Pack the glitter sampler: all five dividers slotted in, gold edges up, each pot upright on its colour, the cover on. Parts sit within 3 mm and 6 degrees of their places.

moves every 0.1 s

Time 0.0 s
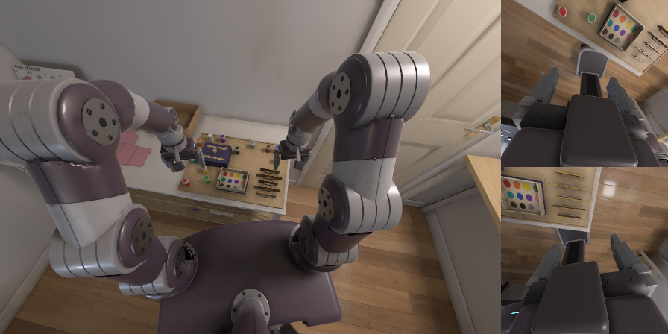C559 R537653345500600499599500514094e540540305 L444645338500600499599500513094e447538289

R500499499 L500499499
B502504495
B506515483
B511529467
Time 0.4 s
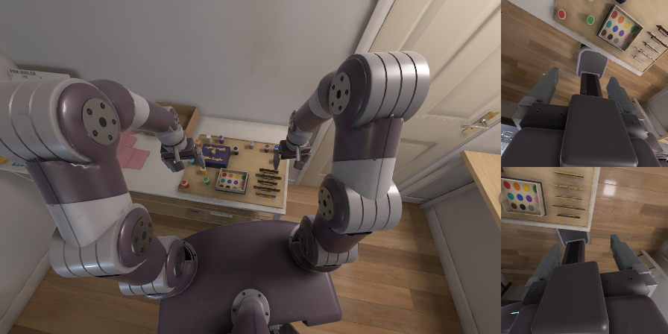C559 R536654345500600499599500514094e538540305 L443644339500600499599500513094e445538290

B516541453
B521550444
B523553440
B522552440
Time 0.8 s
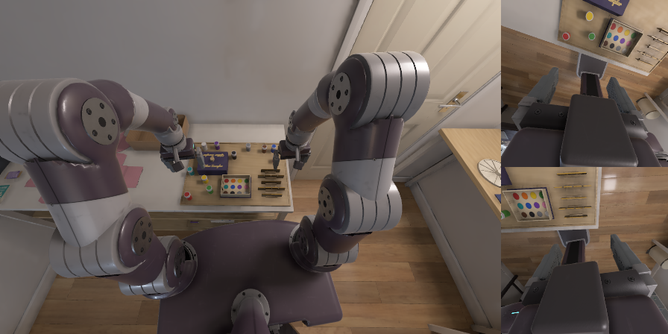C559 R537653345501600499599500514094e543540306 L444645339501600499599500513094e450538288

B519545447
B515536458
B509523473
B503509489
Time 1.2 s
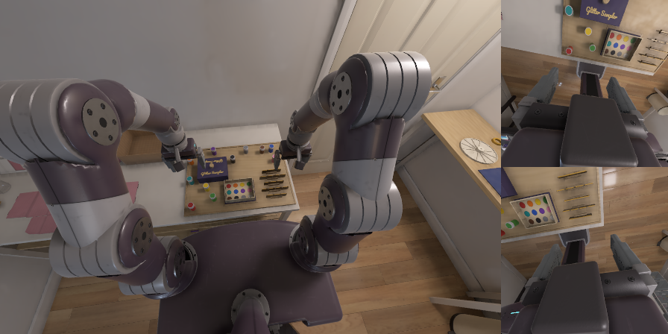C559 R538653345501600499599500514094e542540304 L445645338501600499599500513094e449538289

hold
hold
hold
hold
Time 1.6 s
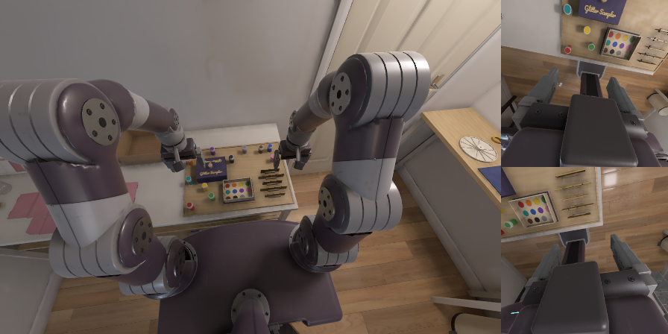C559 R537653345500600499599500514094e539540305 L444645339500600499599500513094e446538290

hold
hold
hold
hold
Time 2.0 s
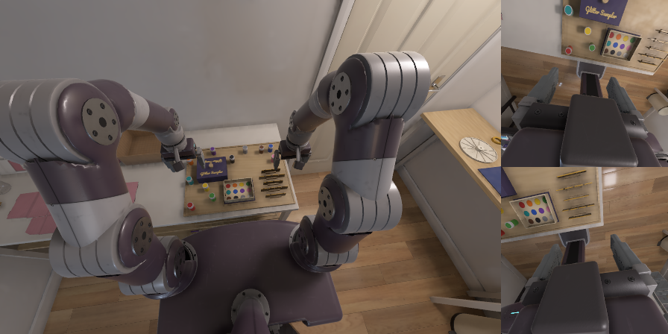C559 R537653345500600499599500514094e540540305 L444645338500600499599500513094e447538289

hold
R500500499 L500500499
R499503500e500504500 L499503499e500504501
R499509499e500510500 L499509499e500510500
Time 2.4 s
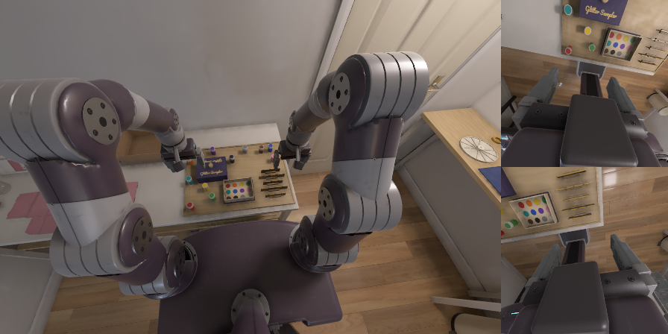C559 R537654345500600499599500514094e540539305 L444645338500600499599500513094e447538290

R500515499e500516499 L500515499e500517499
R501520499e500521500 L501520499e500521500
R501525499e500523503 L501525499e500523503
R500525499e500523503 L500525499e500523503
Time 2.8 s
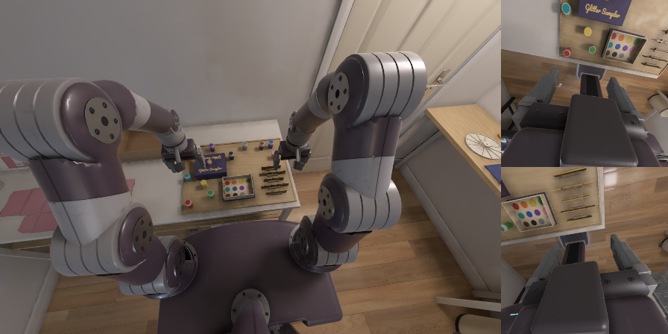C559 R537655345500600499599500514094e540539306 L444646339500600499599500513094e447537290

R500523499e500523502 L500523499e500522501
R500521498e500521500 L500521498e500521500
R500520498e500521500 L500520498e500521500
R500520499e500521500 L500520499e500521500
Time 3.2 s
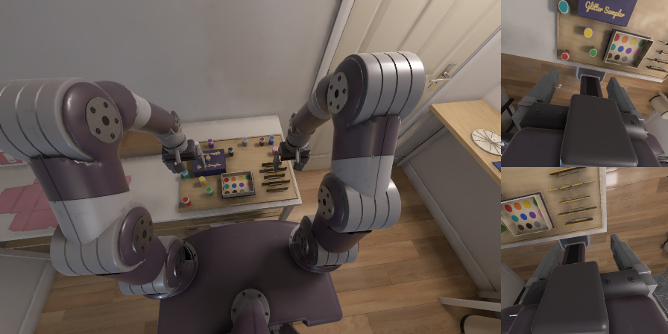C559 R537655345500600499599500514094e540541306 L444647338500600499599500513094e447539291

R500520499e500521500 L500520499e500521500
R500519499e500521500 L500519499e500521500
R500518499e500520499 L500518499e500520499
R500519499e500520499 L500519499e500520499
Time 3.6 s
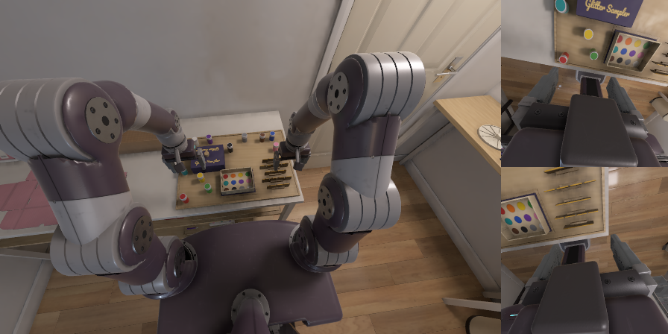C559 R537655345500600499599500514094e540540306 L444646338500600499599500513094e447539290

R500520499e500521500 L500520499e500521500
R500520499e500521500 L500520499e500521500
R500518499e500520499 L500518499e500521499
R500514499e500518495 L500514499e500519496
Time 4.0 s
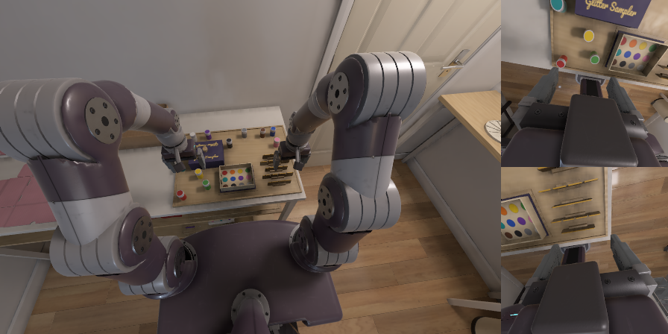C559 R537655345500600499599500514094e540540306 L444646338500600499599500513094e447539290

R500508498e500512496 L500508498e500512497
L500502498
R500499499
hold
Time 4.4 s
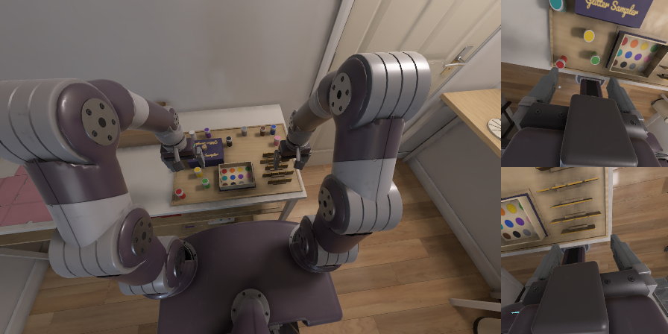C559 R537653345500600499599500514094e540540305 L444645338500600499599500513094e447538289

hold
R500500499
R499500499500494500500
R498500500500483500500
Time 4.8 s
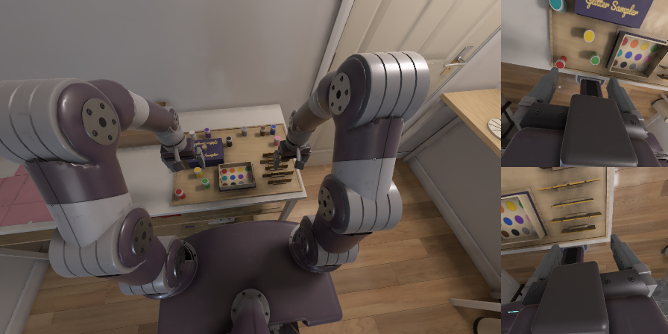C559 R537653345500600499598500520094e540540305 L444645338500600499599500513094e447538289

R497502502500472500460
R496505504501465500460
R495508504501462500460
R494510504501460500460
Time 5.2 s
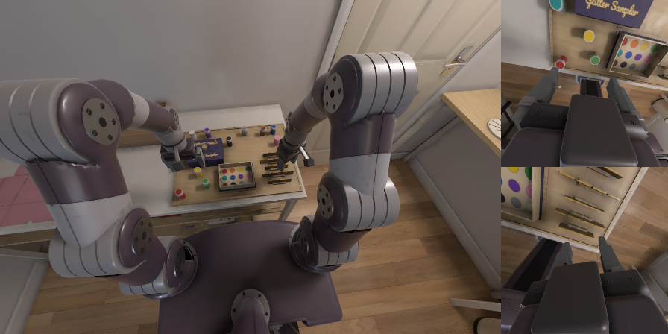C559 R535656347500600500574500567038e539541307 L444645338500600499599500513094e447538289

R494511504500460500467
R494513504500460500500
R494516503501461500500
R494519503501461500500
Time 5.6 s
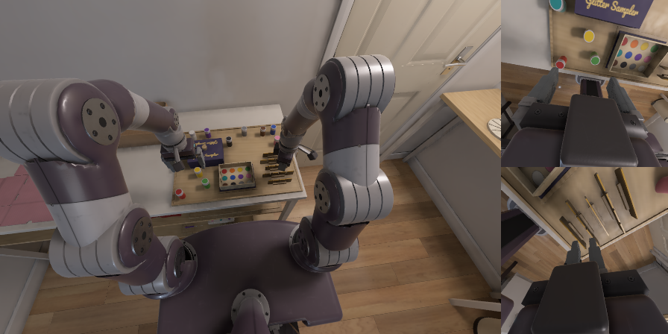C559 R532663349500600500524500597019e537545313 L444645338500600499599500513094e447538289

R495520503501464500500
R497523502500472500500
R498522501500483500500
R500517500501493500500
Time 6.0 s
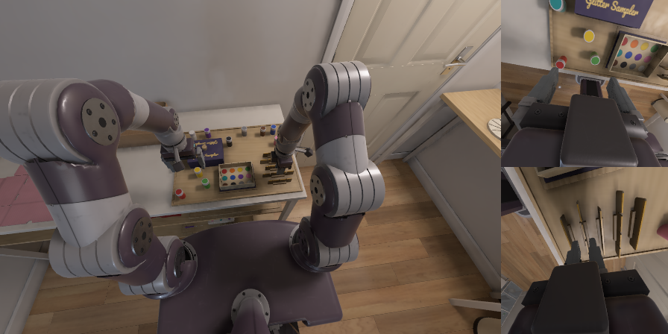C559 R531672350500600499490501599019e535551320 L444645338500600499599500513094e447538289

R500510499501498500500
R500504499
hold
hold
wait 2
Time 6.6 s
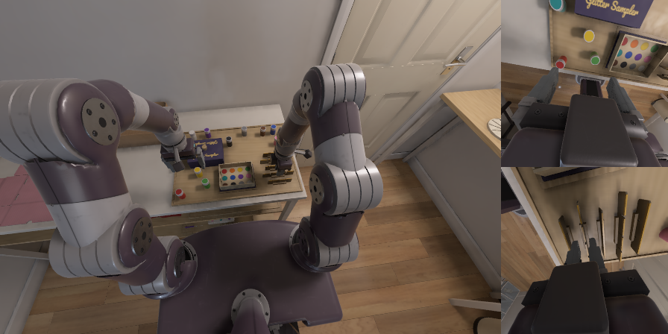C559 R531674350500600500488500599019e535553322 L444645338500600499599500513094e447538289

R500499498
hold
R500499499
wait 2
R501510500
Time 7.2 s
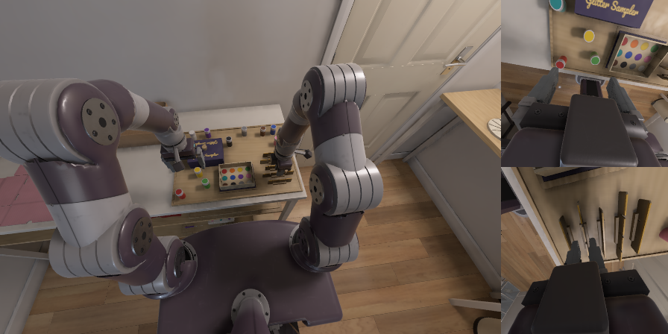C559 R531674350500600500488500599019e535553322 L444645338500600499599500513094e447538289

R501520502
R500519501
R500512500
R500506499
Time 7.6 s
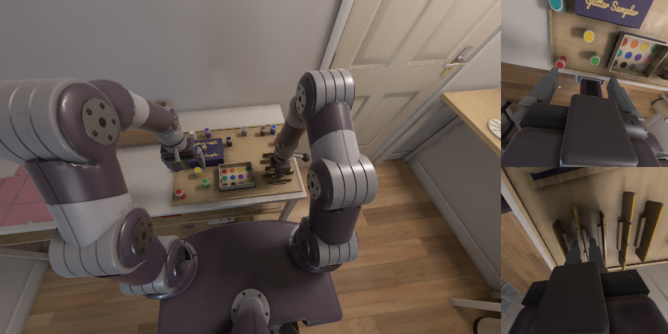C559 R531681351500600500488500599019e535559327 L444645338500600499599500513094e447538289

hold
hold
R500499499500500501481
hold
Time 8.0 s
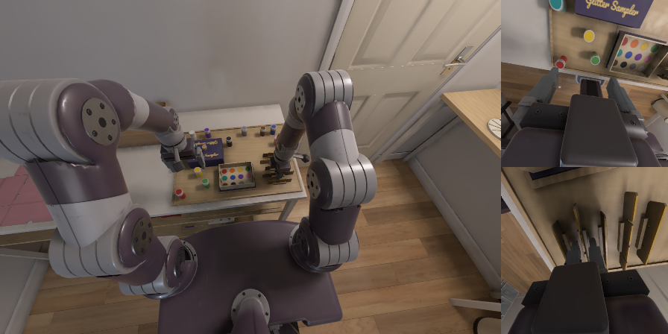C559 R531682351500600500488500599019e535559327 L444645338500600499599500513094e447538289

hold
hold
R500498499
R500489499
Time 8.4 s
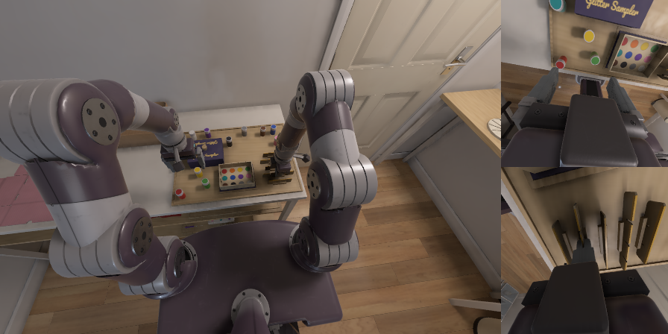C559 R531681350499600500488500599001e535559327 L444645338500600499599500513094e447538289

R496477499
R482469496
R466468494500500501500
R454475492500500502500
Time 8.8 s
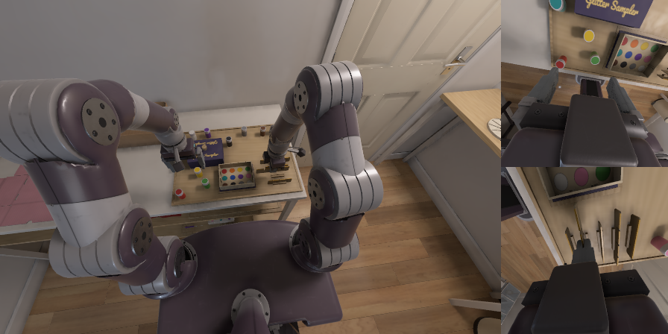C559 R522669349499600500488499599001e531551319 L444645338500600499599500513094e447538289

R447483492499500503500
R444490491
R443495491499500503500
R446499491
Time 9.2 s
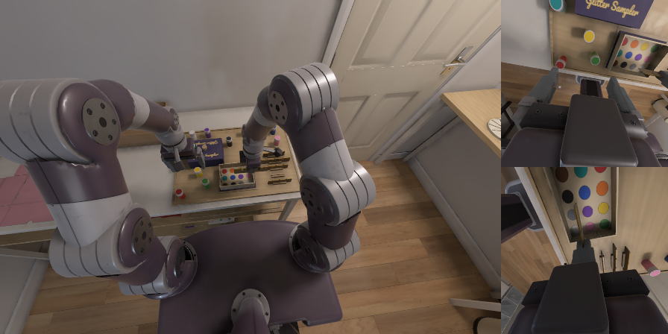C559 R498666346496600500488500599001e521549314 L444645338500600499599500513094e447538289

R451502491499500503500
R464504494500500503500
R478506496
R490506498
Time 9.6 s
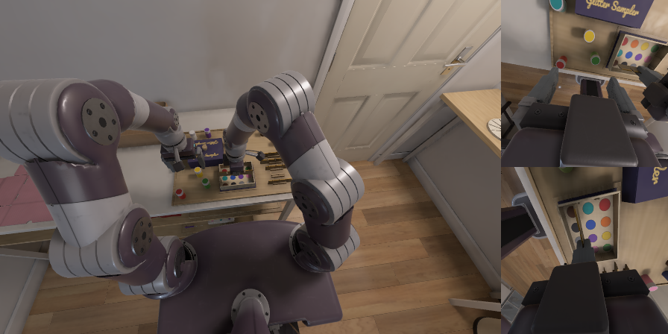C559 R486667344495600500488500599001e512552313 L444645338500600499599500513094e448538289

R497506499
R500504499
R501503499
hold
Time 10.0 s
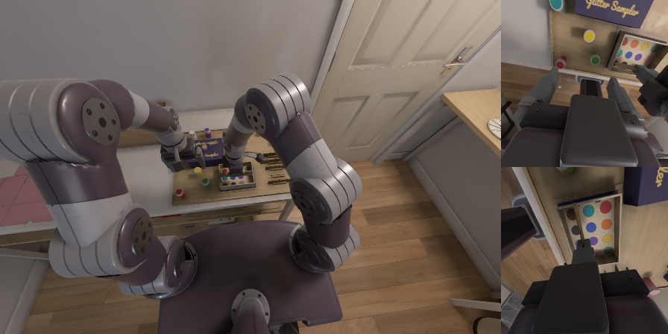C559 R485670344494600500488500599001e511554314 L444645338500600499599500513094e447538289

R501501499
hold
hold
R500499500
hold
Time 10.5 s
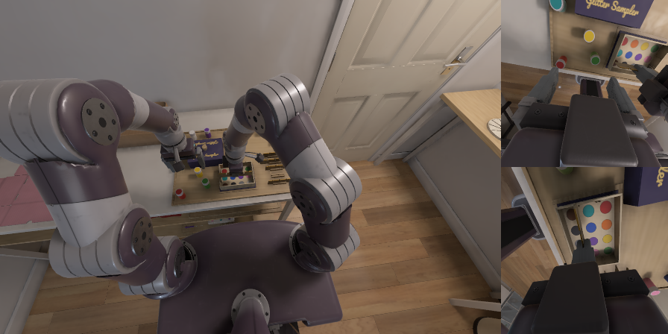C559 R485670344494600500488500599001e511554314 L444645338500600499599500513094e447538289

hold
R502502499
R503505500499499501500
R503506500
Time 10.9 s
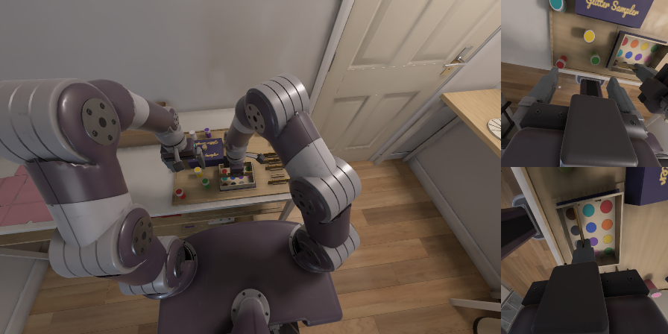C559 R486671345493600499488500599001e511555315 L444645338500600499599500513094e447538290

R502506500
R503504500
R504502500
R503504499501500498500
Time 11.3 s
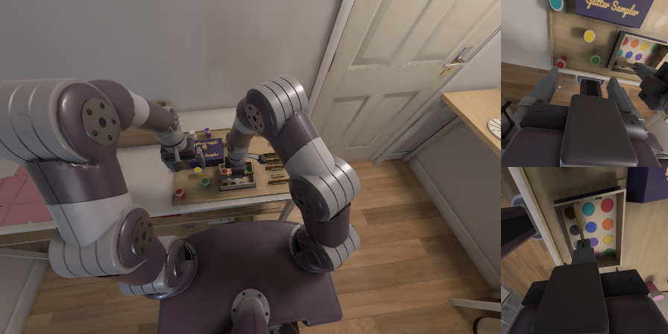C559 R487673345493600499488500599001e511556316 L444645338500600499599500513094e447538289

R501509499501500496500
R500514499501500496500
R499517499500500496500
R499513499
